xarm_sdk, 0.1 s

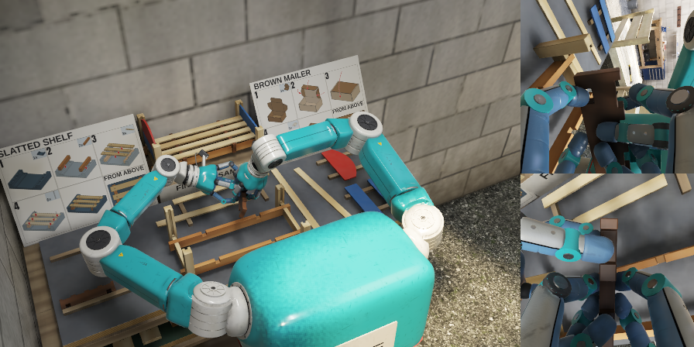R 430 46 200, 41 20 -89, -82 -33 -46, 13, tips 0 -13 123, 14 0 123, 0 13 123, -15 0 122. L 450 47 204, -27 -89 -36, 44 -45 78, 55, tips 0 34 123, 30 0 121, 0 -34 123, -37 0 123. Base. Camera -669 468 1293, 69 -30 -66, -41 -91 -2
right.set_servo_cartesian([429.9, 46.3, 199.5, -152.7, 1.3, -67.3])
right.set_gripper_position(88)
right.move_thumb(0.0, -13.4, 122.7)
right.move_index(13.9, 0.0, 122.7)
right.move_middle(0.0, 13.1, 122.6)
right.move_ring(-14.6, 0.0, 122.2)
left.set_servo_cartesian([449.8, 46.8, 204.1, 115.2, 31.0, -3.5])
left.set_gripper_position(368)
left.move_thumb(0.0, 33.9, 122.9)
left.move_index(29.5, 0.0, 121.5)
left.move_middle(0.0, -34.1, 123.2)
left.move_ring(-37.1, 0.0, 123.3)
base.move(0.0, 0.0, 0.0)

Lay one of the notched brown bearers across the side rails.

right.set_servo_cartesian([426.5, 48.0, 200.6, -152.7, 1.5, -66.7])
right.set_gripper_position(3)
right.move_thumb(0.0, 8.1, 108.9)
right.move_index(-15.1, -2.0, 101.7)
right.move_middle(0.0, -14.8, 102.6)
right.move_ring(13.4, -2.0, 101.2)
left.set_servo_cartesian([454.2, 49.8, 204.7, 115.1, 30.8, -3.2])
left.set_gripper_position(370)
left.move_thumb(0.0, 34.2, 122.8)
left.move_index(52.5, 0.0, 123.5)
left.move_middle(0.0, -34.0, 123.5)
left.move_ring(-34.1, 0.0, 123.3)
base.move(-0.1, 0.0, 0.0)
